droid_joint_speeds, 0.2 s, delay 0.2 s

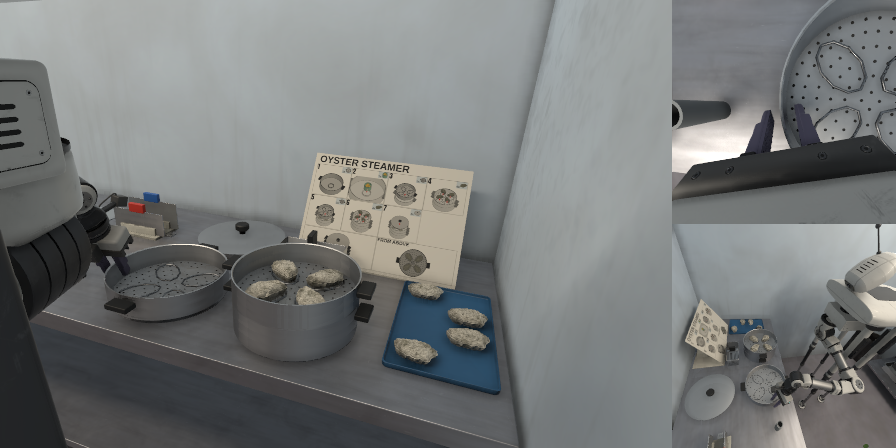R joints -107 72 89 125 118 80 -32, 617 295 46, 40 12 -91, 26 -97 -1, 30. Torso joints 622. Base. Camera 21 -374 483, 89 25 -37, 29 -95 6

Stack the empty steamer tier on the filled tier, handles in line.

[0.00, 0.00, 0.00, 0.00, 0.00, 0.00, 0.00, 1.00, 0.000, 0.000, 0.000, 0.00]
